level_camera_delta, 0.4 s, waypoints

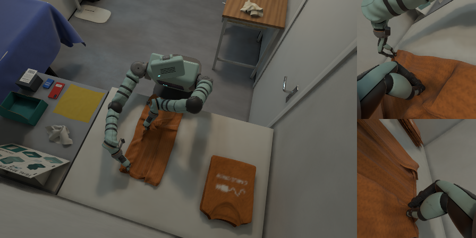R -302 1284 264, -3 97 -25, 72 -15 -68, 0, tips 13 29 106, 19 42 105, 3 42 106. L -197 1300 537, -6 100 -8, 56 10 82, 0, tips 11 -40 102, 18 -39 104, 3 -40 105. Base. Camera 1315, 1 91 42, 100 -1 0

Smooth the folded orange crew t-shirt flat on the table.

R501483497493492476499t503529487i497482491m501489495 L500501500498500501501t504483491i498513493m501507496 B501500500
